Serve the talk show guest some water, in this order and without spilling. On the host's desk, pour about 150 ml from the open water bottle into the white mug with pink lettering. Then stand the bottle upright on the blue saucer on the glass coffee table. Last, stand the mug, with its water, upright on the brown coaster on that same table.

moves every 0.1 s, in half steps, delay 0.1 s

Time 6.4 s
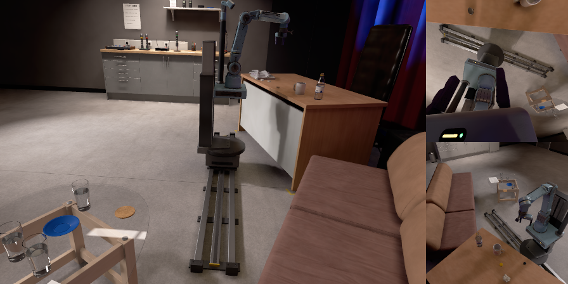C523 R647529884506600504551501414072e563479880

hold
R502504496502500499500
R507510490502500496500
R515518476504500492500
R522528463507502487500
R530540447511502479500
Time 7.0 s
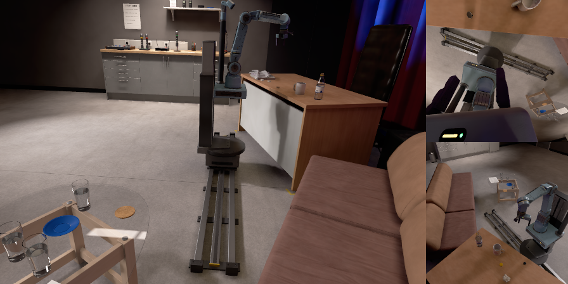C523 R650533879512599507550501413072e563479879

R537550434513502475500
R543556427514502472500
R546560422514502469500
R545560423516500468500
R546560422517500469500
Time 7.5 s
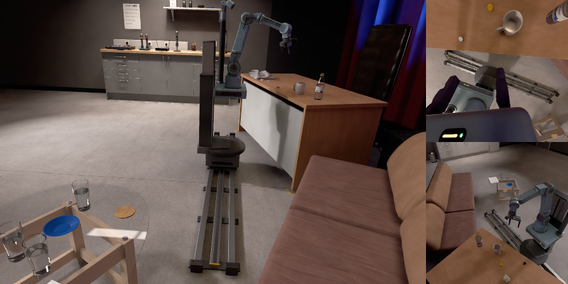C523 R662548860537591520549500413072e568480874

R548558421517502469500
R545558418516502468500
R545558418516502468500
R545558420516502468500
R545558420516502468500
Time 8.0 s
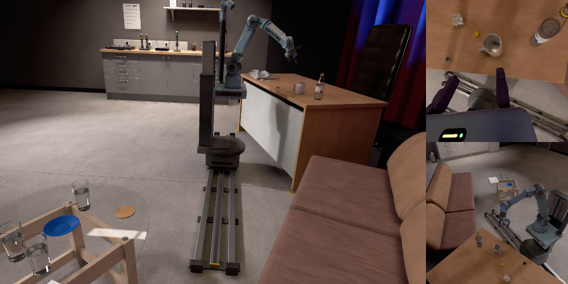C523 R674564839561573532547499412072e583487860

R545558420516502468500
R545558420516502468500
R545556420516500468500
R545556420516500468500
R545556420516502468500
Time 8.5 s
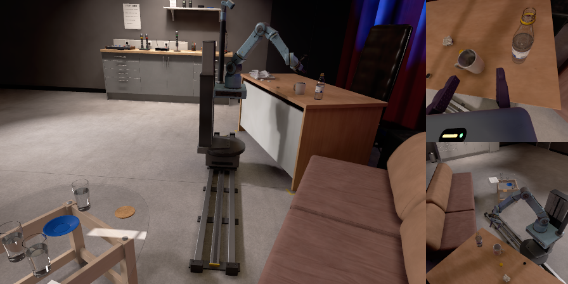C523 R686580817579547540546499411072e597504835

R542556423515502471500
R543556427515502471500
R542556443513502475500
R540556457510500480500
R536550478506500485500
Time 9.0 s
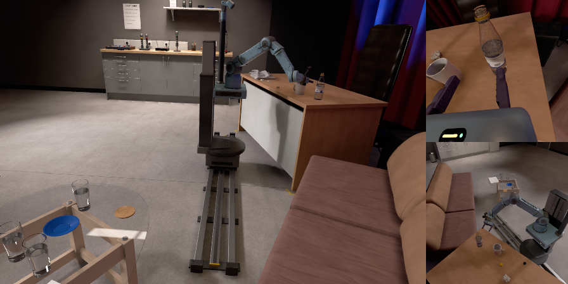C523 R698596799587522543544500410072e605529814

R530544490504500492500
R523530500
R515520503502500499500
R508512504
hold
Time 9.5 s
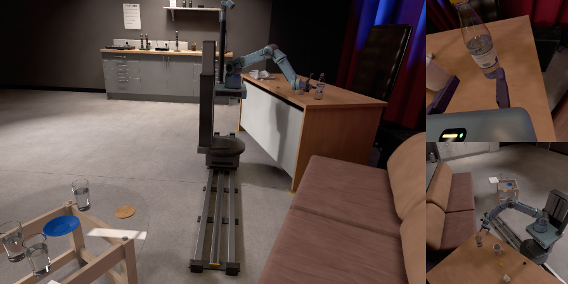C523 R703604798588517544544500410072e609539811

hold
hold
R508504504
R517508509
R532516519
R544520524
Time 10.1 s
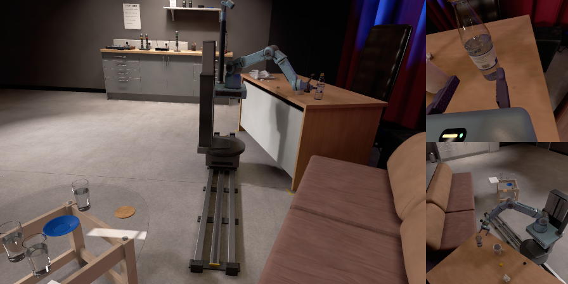C523 R707605801588517544545500410072e612542812

R549520525
R549516525
R545512523
R545508523
R543508520
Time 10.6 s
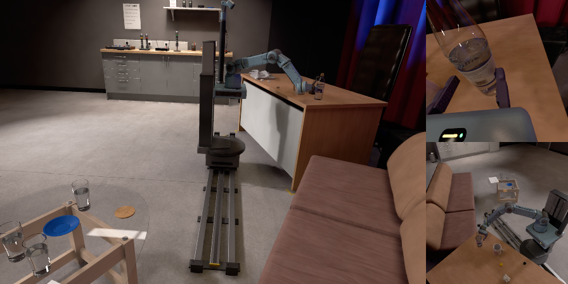C523 R720610808588517544545500410072e620549817

R536508518
R528506514
R517502509
R506502508
R500500507
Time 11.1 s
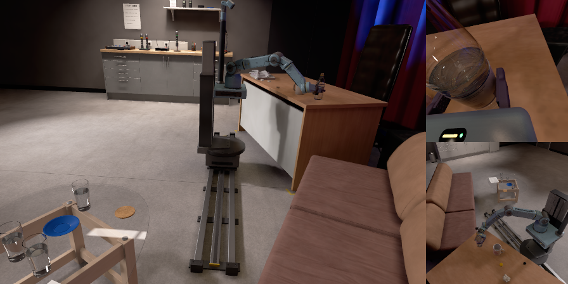C523 R727611811588517544544500410072e624553819

hold
R498500501
R498500501500500500485
hold
hold
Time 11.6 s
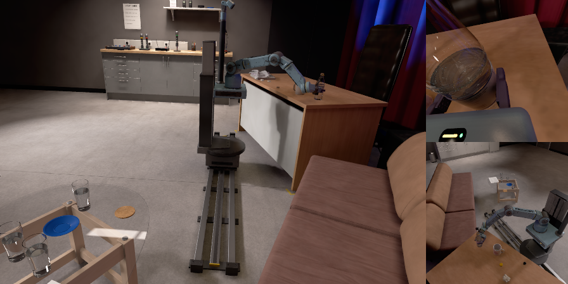C523 R726611812588517544544500410063e623553820

hold
R500500500500500500493
R500492500
R499480498
R500458500
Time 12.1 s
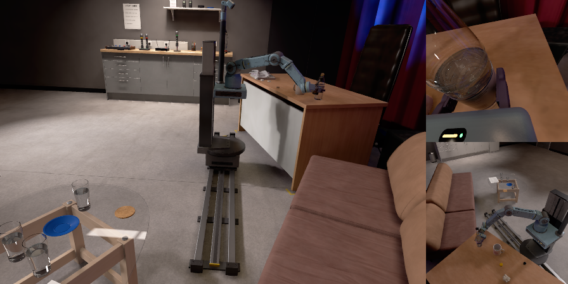C523 R726609812588518544544500410058e623551820

R500446500500500500508
R500452500
R500470500
R500486500
hold
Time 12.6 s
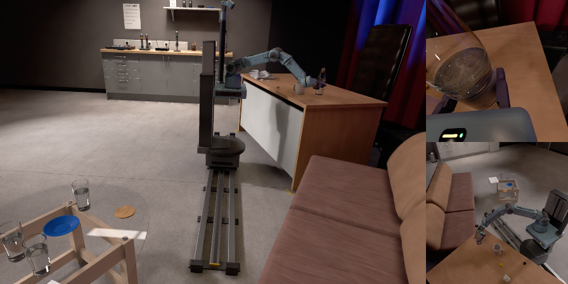C523 R726600812588518544544500410058e622545821

hold
hold
hold
R494494509
R489490521500498500500
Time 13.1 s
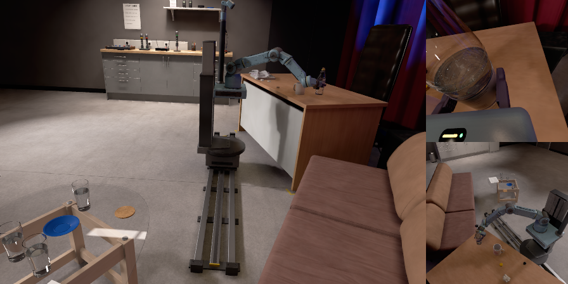C523 R726600812588518544544500410059e621544822

R481484537501494502500
R475482549501490502500
R471478555501490502500
R471480555501490502500
R479486541501492502500
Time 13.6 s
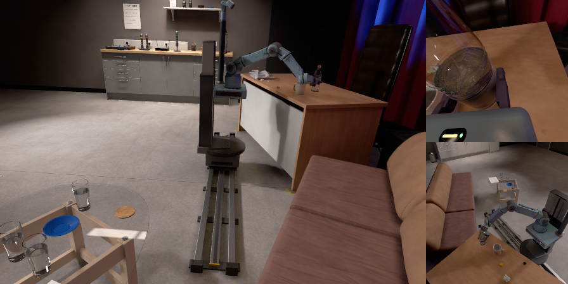C523 R719595825585518550551500414059e618534825

R485490527500494500500
R493494510
hold
hold
R500500500496500498500
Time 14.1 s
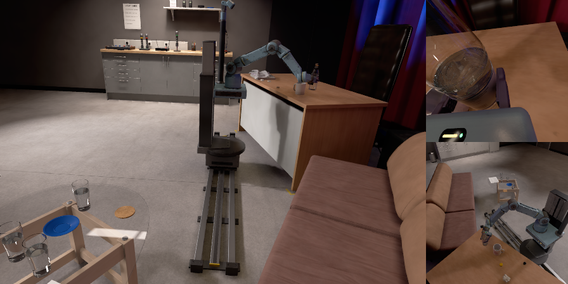C523 R717594828583518552553500415059e617531826

R498500501491500494500
R500502503483500491500
R500504503473500488500
R498504504468500484500
R497502502467500483500
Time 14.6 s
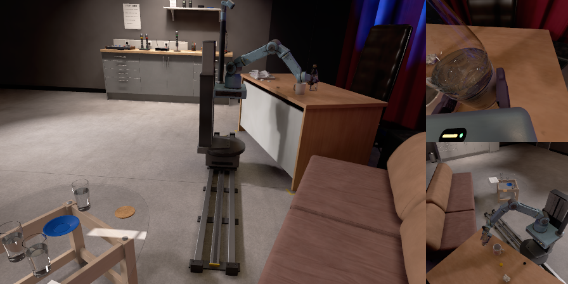C523 R717595829585520548552478418059e617530826

R498502501467500483500
R498504501467500483500
R498504504469500483500
R497504502467500483500
R497504502467500483500
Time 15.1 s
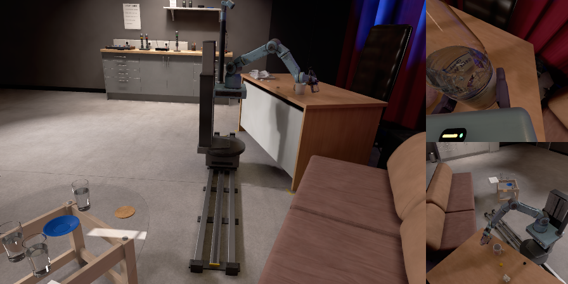C523 R717596829589519542545444430059e617529827

R498504504467500483500
R498506504467502483500
R500504503467502483500
R498504501467500483500e500502497
R498504504467500483500
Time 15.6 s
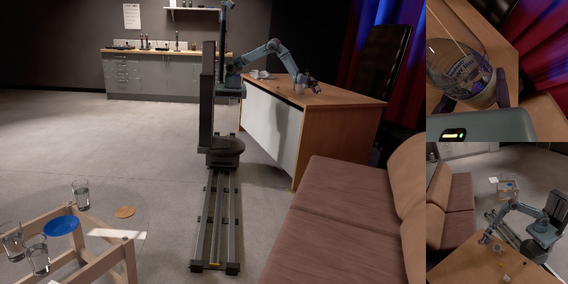C523 R717598830592516536533418452059e617529827

R497502502468500484500
R498500504468500484500
R498496504471500485500
R498494504473500485500
R498488504479500489500
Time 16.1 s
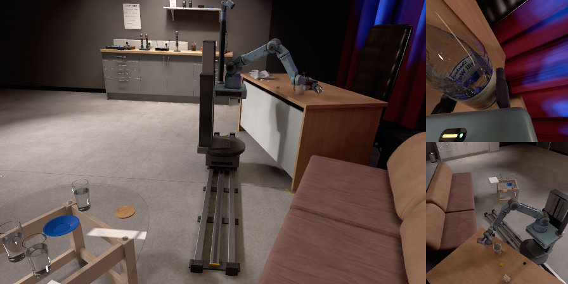C523 R716598831594512532519404478059e618529828

R498488501481500492500
R498488501487500493500
R498490501491500494500
R498490501492500496500
R498490501493500498500
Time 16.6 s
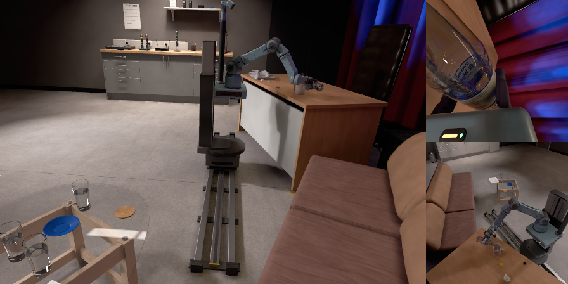C523 R716595832595510531513401490059e618527830

R498490501495500496500
R500492503
R501494502496500498500
hold
R498496501499500498500
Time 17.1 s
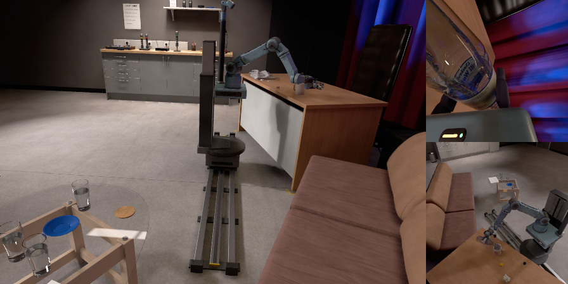C523 R716594832595509530511401494059e617526831

R498496501499500498500
R498494501496500498500
hold
R500496500
R500496500499500498500
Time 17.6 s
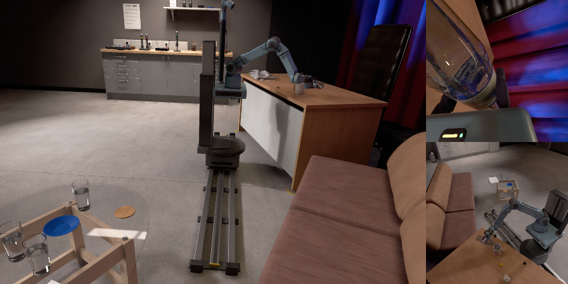C523 R716593832595508530510401496059e617525831

R498494501496500498500
hold
R498496501499500498500
R500496500499500498500
R500494500497500500500
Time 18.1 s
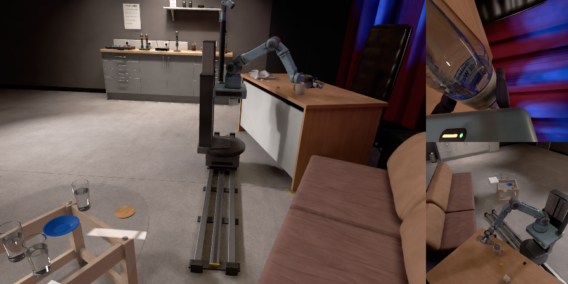C523 R716592832595508530509400498059e617525831

R500494500496500498500
R500494503
R500496503499500498500
hold
R500496500497500500500
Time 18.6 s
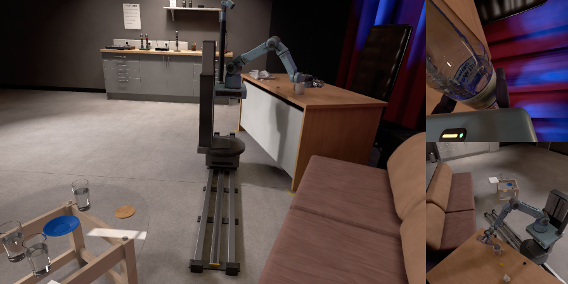C523 R716591833595507530507400501059e617524832

hold
R498496501499500498500
hold
hold
hold
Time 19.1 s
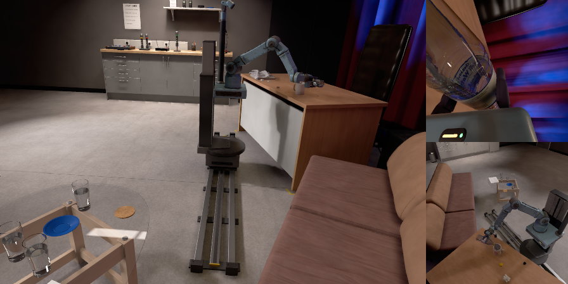C523 R715591833595507530507400502059e617524832

hold
hold
hold
hold
hold
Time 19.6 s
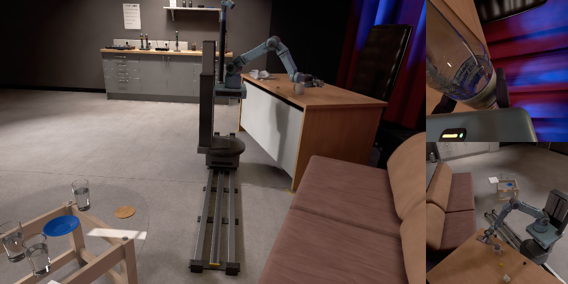C523 R715591833595507530507400502059e617524832

hold
hold
hold
hold
hold
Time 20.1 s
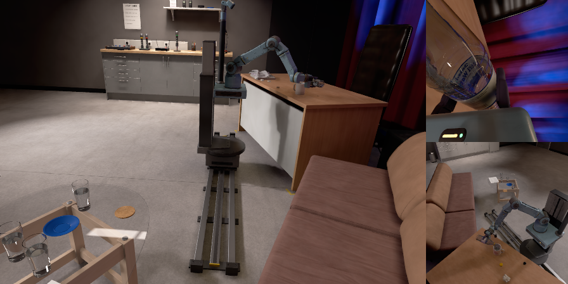C523 R715591833595507530507400502059e617524832

hold
hold
R500500500501500502500
R500508497506500505500
R502516496513500507500
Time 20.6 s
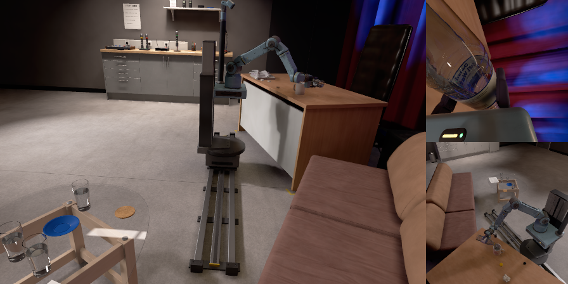C523 R715592833595508530508400500059e617524832

R502526493521500511500
R502530493529500515500
R500526493533500517500
R498512494532500516500
R492496499531500517500
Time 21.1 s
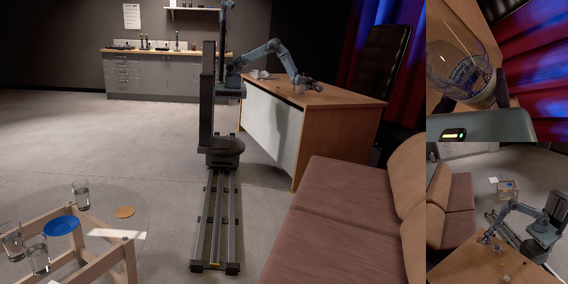C523 R716598831594513532522406474059e618528829

R488486501532500519500
R487478503533498517500
R487480500532500516500
R486480501532500516500
R487478503532500516500e480484493
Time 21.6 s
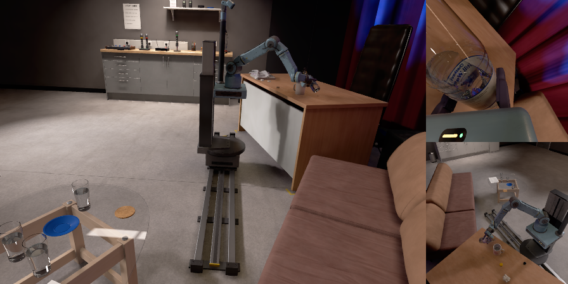C523 R712593831591518537536423447059e614523828

R487478503533500517500
R487478503533500517500
R487476503533498517500
R487478503533498517500
R487480503532500516500
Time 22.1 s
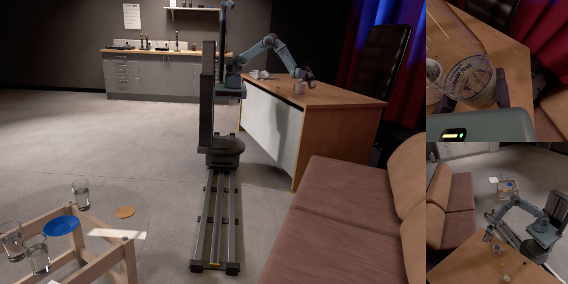C523 R709588832588520544548451427059e609519828

R487478503532500516500
R486478501532500519500
R486478501532500519500
R486478501532500516500
R488480501532500516500
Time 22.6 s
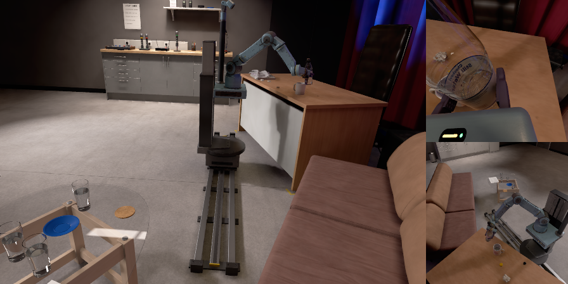C523 R705582832584520550553483417059e606515828

R491484502525500513500
R493488500517500509500
R496494501511500504500
hold
R500498500
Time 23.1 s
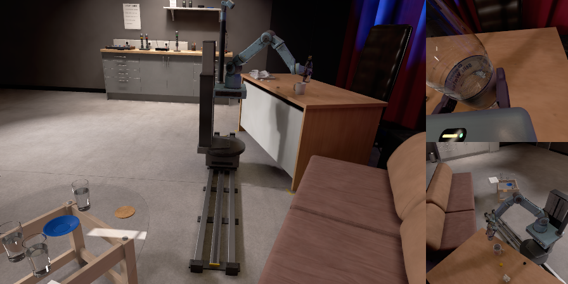C523 R703579833583519553554500416059e605514828

hold
hold
hold
hold
hold
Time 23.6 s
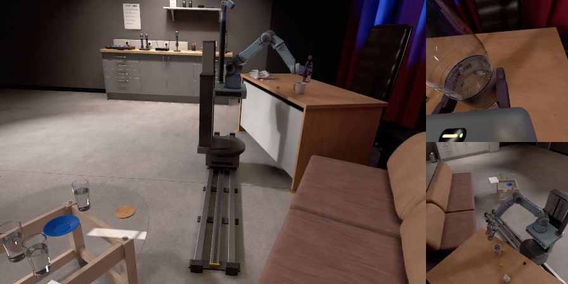C523 R703579832583519553554499416059e605514828

hold
hold
hold
R500500500501500502500
hold
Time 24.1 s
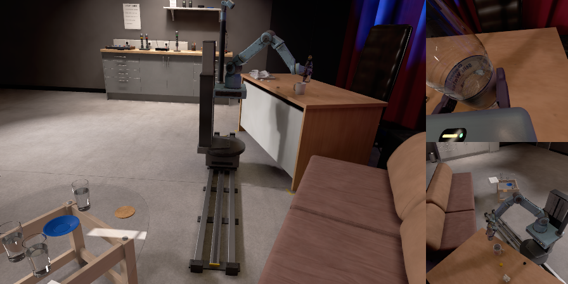C523 R703579832583519553554500416059e605514828

hold
hold
hold
hold
hold
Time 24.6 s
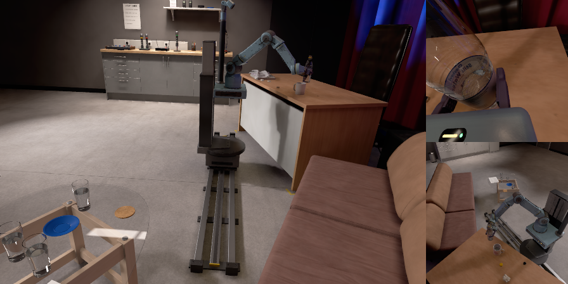C523 R703579832583519553554500416059e605514828

hold
hold
hold
hold
hold
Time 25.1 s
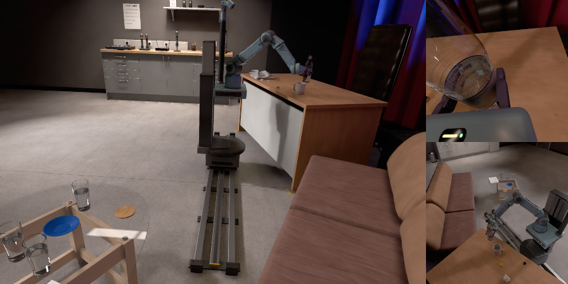C523 R703579832583519553554500416059e605514828

hold
hold
hold
hold
hold
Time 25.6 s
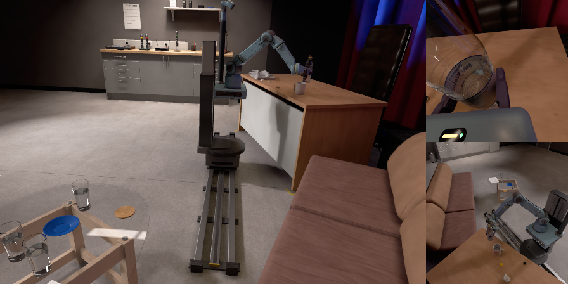C523 R703579832583519553554500416059e605514828

hold
hold
hold
hold
hold
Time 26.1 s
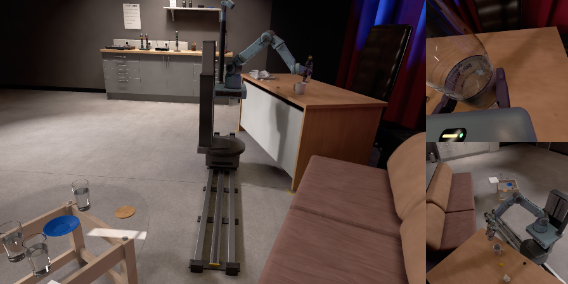C523 R703579832583519553554500416059e605514828

hold
hold
hold
hold
hold
